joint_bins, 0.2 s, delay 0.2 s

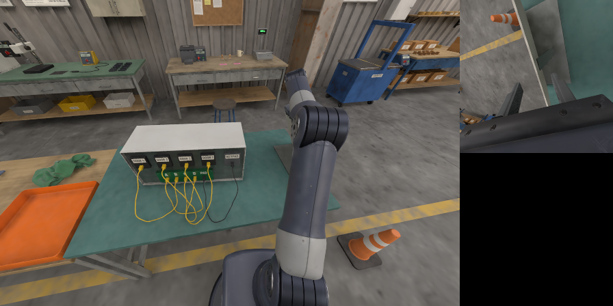R joints 10 47 40 -24 85 -19, 648 -192 343, 6 -42 -90, -15 89 -43, 53. Torso joints 591. Base. Head 0 45. Camera 23 153 760, 71 0 -70, 0 -100 0

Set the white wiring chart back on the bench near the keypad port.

132 134 133 128 116 127 112 128 128 128 128 128 128
